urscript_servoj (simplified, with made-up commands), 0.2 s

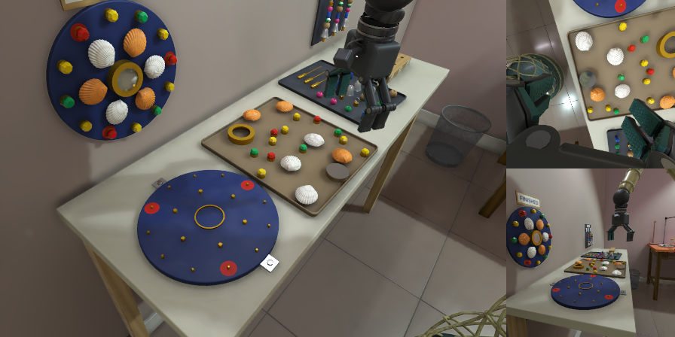R joints 149 14 16 121 -34 -37 -6, 622 -170 173, -1 1 -100, 67 -75 -1, 112. Torso joints 626. Base. Camera 630 418 523, 21 -70 -69, -93 -35 6
servoj([2.6002, 0.2458, 0.2790, 2.1129, -0.6017, -0.6375, -0.1004])
rq_move(0)
set_torso([0.626])
set_base([0.000, 0.000, 0.0000])

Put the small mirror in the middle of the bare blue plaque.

servoj([2.5552, 0.2839, 0.3047, 2.1110, -0.6997, -0.6386, -0.2485])
set_base([0.000, 0.000, 0.0004])
